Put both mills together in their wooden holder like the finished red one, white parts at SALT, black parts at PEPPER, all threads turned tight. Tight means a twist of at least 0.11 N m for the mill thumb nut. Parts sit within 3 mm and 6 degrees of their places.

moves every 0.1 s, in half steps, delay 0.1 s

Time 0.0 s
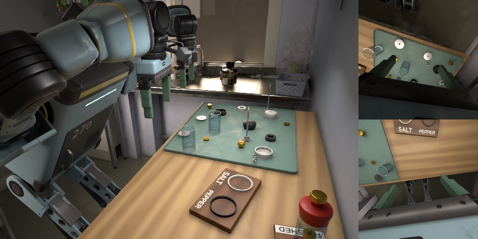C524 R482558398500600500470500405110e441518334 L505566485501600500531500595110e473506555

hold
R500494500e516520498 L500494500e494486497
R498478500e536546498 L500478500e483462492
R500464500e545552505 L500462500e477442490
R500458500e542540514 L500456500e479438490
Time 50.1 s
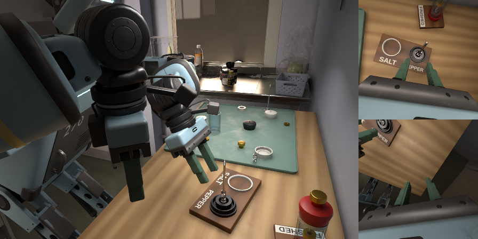C524 R479561324500600500530500405039e416532287 L512588366543586473447500415042e498546457

L497476530500498500500e511482529
L506486558500496500500e520488554
L511494585500494500500e524492576
L516502607500494500500
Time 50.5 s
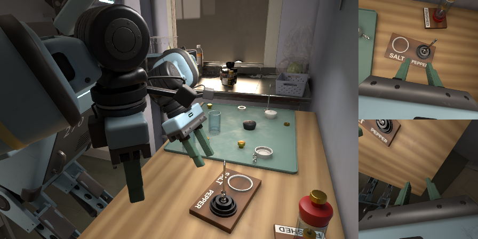C524 R479562324500600500530500405039e416532287 L512583376544586474448500414042e501542464

L517506617500494500500
L515512623500492502500
L515510623500492502500
L517512623502492502500
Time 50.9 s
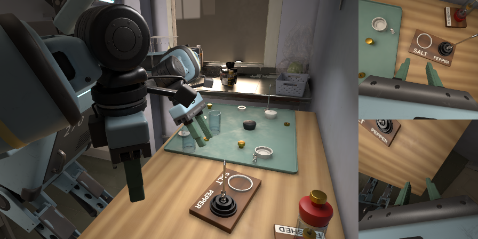C524 R479561324500600500530500405039e416532287 L515585401545586475453499412042e505543487

L517514621502492500500e487504620
L515518621502492500500
L515520619500492500500
L514530615500494502500
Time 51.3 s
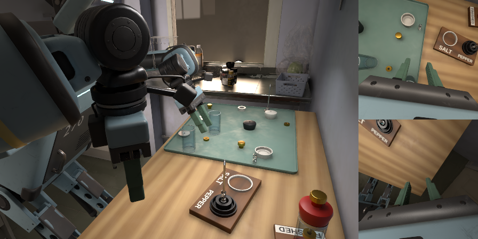C524 R479561324500600500530500405039e416531287 L518588427546586478458500409042e502545513

L514538607500494502500
L511546583502494500500e458516581
L508550555
L503542526
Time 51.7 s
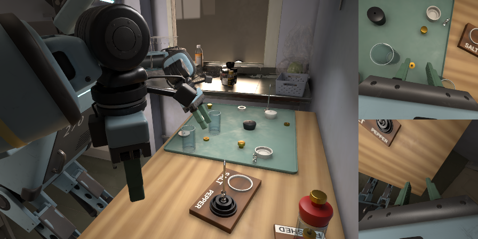C524 R479561324500600500530500405039e416532287 L521596448547586480462500408042e493550534

L501530508
L500516502
hold
L500500500
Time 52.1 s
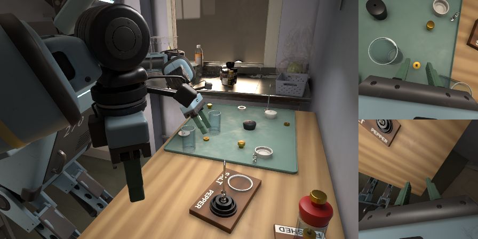C524 R479561324500600500530500405039e416532287 L521602450547586481462500408042e490553538

hold
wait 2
L500508500
L500520500
L500532500
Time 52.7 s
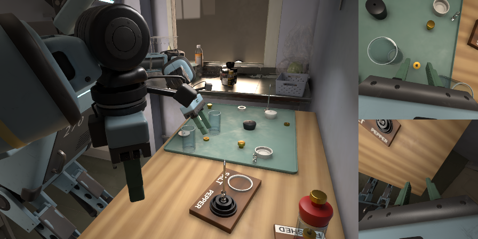C524 R479561324500600500530500405039e416532288 L521603450547586481462500408042e490553538

L500538500
L500534500
L500522500
L500510500
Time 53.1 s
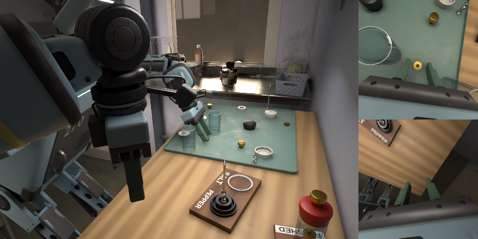C524 R479561324500600500530500405039e416532288 L521610450547586481462500408042e490557537

hold
hold
L500500500500500500474
hold
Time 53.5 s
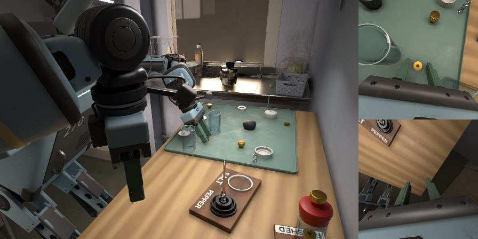C524 R479561324500600500530500405039e416532288 L521611450547586481462500408041e490558537

hold
hold
L500498500
L500488500500500500494
L500474500
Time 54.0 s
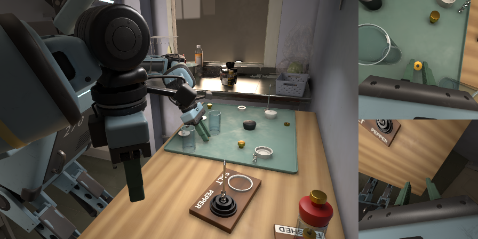C524 R479561324500600500530500405039e416532288 L521611450547586481462500408020e490558537

L500456500e502474504
L500446498e504466502
L498448484
L498456464
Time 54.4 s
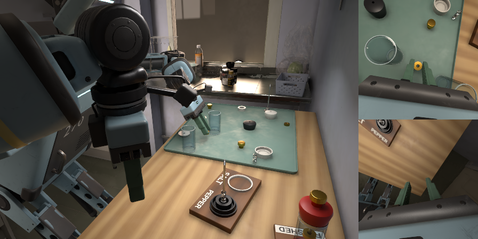C524 R479561324500600500530500405039e416532288 L521602450547586481462500408020e490553538

L499458436500504500500
L496456410500506500500
L495456394500506500500e545476399
L494460386500506500500e540472387
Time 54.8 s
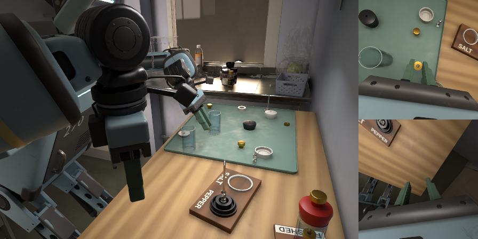C524 R479561324500600500530500405039e416532288 L520593437547586480460500408020e497549525

L494462384498506500500e530474388
L494464384498508500500
L496464384500508500500
L496466384500506500500
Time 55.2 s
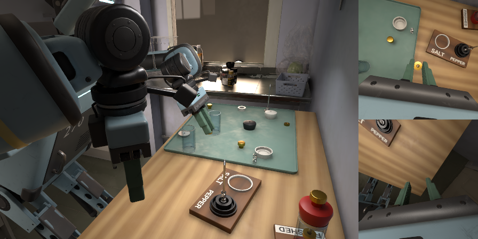C524 R479561324500600500530500405039e416532288 L519584412545586477455500411020e505544501

L494464384498506498500
L494464386498508498500
L494466388500508498500
L494468392500506500500e471470399
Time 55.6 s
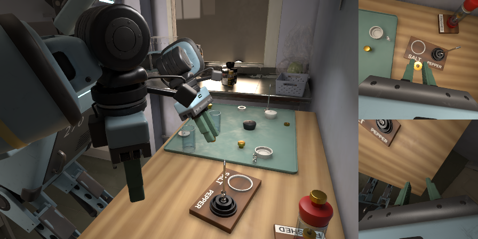C524 R479561324500600500530500405039e416532288 L518577387544586475451500413020e504540477

L496472406498506500500e471478417
L498476426
L499486452500502498500
L501488470500502498500
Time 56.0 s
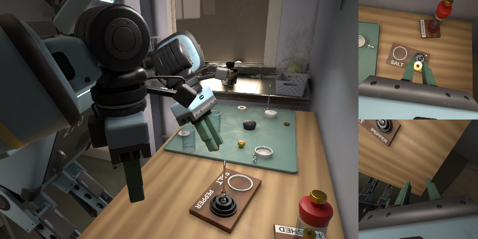C524 R479561324500600500530500405039e416532287 L517571367543587474448500415020e498535458

hold
hold
L500500500
hold
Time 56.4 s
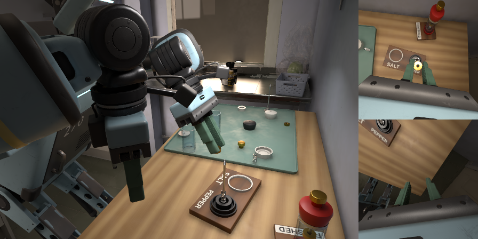C524 R479561324500600500530500405039e416532288 L517569363543586473447500415020e496534454

L502502498
L509504493
L519506488
L521510488
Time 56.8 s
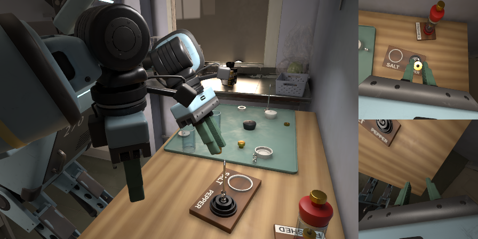C524 R479561324500600500530500405039e416532287 L518570362543586473447500415020e496535453

L517514488
L511516493
L504522498
L500532500
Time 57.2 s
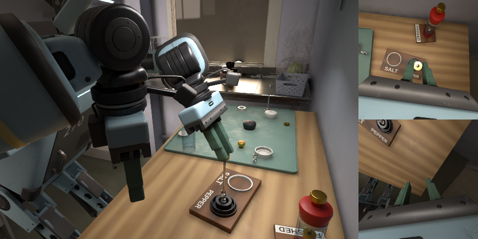C524 R479561324500600500530500405039e416532287 L522573360543586473447500415020e495536451

L500544500
L500558500
L500570500
L500564500
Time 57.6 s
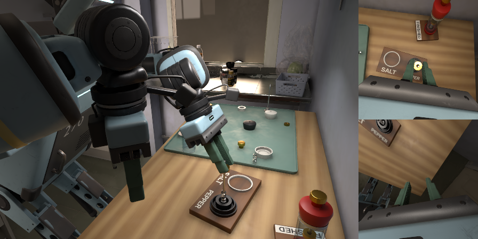C524 R479561324500600500530500405039e416532288 L522582360543586473447501415020e496541452

L500552502
L500536502
L500524500
L500512500
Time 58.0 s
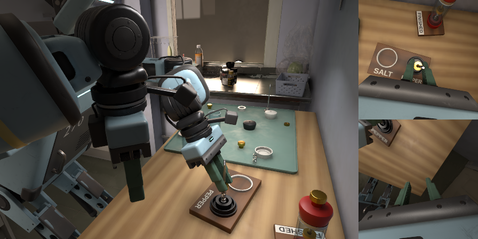C524 R479561324500600500530500405039e416532287 L522593360543586473447500415020e496547452

hold
hold
L500500500500500500540
L500500500500500500540
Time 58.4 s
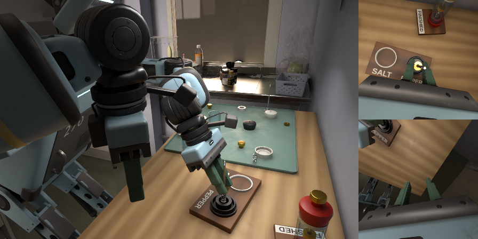C524 R479561324500600500530500405039e416532287 L522595360543586473447500415020e496548452

L500500500500500500540
L500500500500500500529
hold
hold
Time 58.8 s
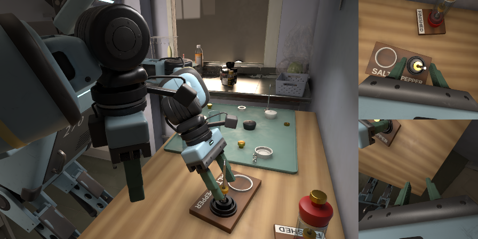C524 R479561324500600500530500405039e416532288 L522595360543586473447500415066e496548452

L498492500
L496480502
L483466512
L464456524
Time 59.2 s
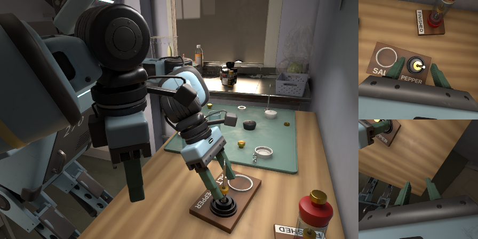C524 R479561324500600500530500405039e416532288 L521593360543586473447500415067e496547452

L457450529
L462448524
L476456521
L492468523
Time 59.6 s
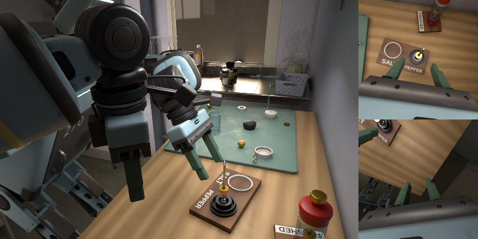C524 R479561324500600500530500405039e416532287 L513583365543586473447500415067e498542457

L506480542
L513488569500502502500
L518494595
L520498612500502500500e526500612
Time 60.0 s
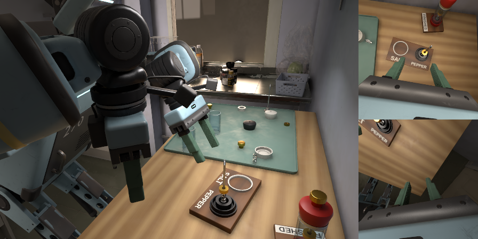C524 R479561324500600500530500405039e416532287 L514578375543586473446500416067e501539466

L521500618e519502619
L521502620e509506622
L523504620500502500500e499508621
L523508620e489512624
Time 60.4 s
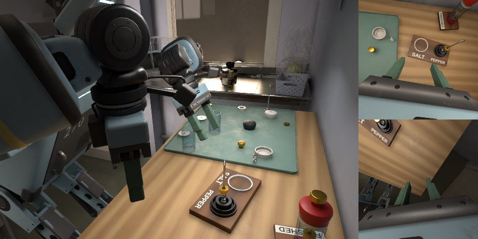C524 R479561324500600500530500405039e416532288 L518577399543586472445500416067e505540491

L523506618502502502500e479508625
L523504618
L521508618502502502500
L521506618500502500500
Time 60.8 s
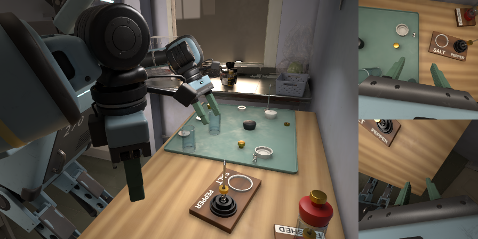C524 R479561324500600500530500405039e416532287 L522578425542586472444500417067e501542517

L521508618500502500500
L521512616e433508604
L519514603e433502590
L515516585500502500500
